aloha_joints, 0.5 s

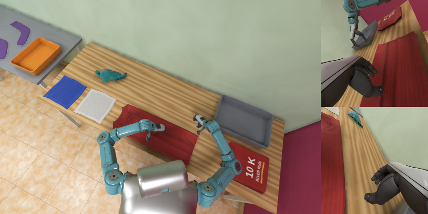R joints 59 49 -41 104 57 -74 17, 566 -248 128, 1 0 -100, 92 39 0, 40, tips 15 19 124, 21 74 125, 4 74 126. L joints 67 31 -59 114 65 -75 6, 453 35 122, 0 0 -100, -42 91 0, 40, tips 15 -20 124, 21 -75 125, 4 -75 125. Torso joints 261. Base. Camera 84 74 1296, 44 -2 -90, 12 -99 8
[1.168, 0.547, -1.034, 1.998, 1.130, -1.303, 0.101, 0.41, 0.015, -0.020, 0.124, 0.021, -0.075, 0.125, 0.004, -0.075, 0.125, 1.030, 0.850, -0.723, 1.819, 0.994, -1.299, 0.292, 0.42, 0.015, 0.019, 0.124, 0.021, 0.074, 0.125, 0.004, 0.074, 0.126, 0.261, 0.000, 0.000, 0.000]

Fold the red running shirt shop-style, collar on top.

[1.178, 0.332, -1.142, 1.971, 1.123, -1.311, 0.028, 0.41, 0.015, -0.019, 0.124, 0.021, -0.075, 0.125, 0.004, -0.074, 0.125, 0.962, 0.925, -0.703, 1.832, 1.210, -1.215, -0.037, 0.42, 0.015, 0.019, 0.124, 0.021, 0.074, 0.125, 0.004, 0.074, 0.126, 0.261, 0.000, 0.000, 0.000]
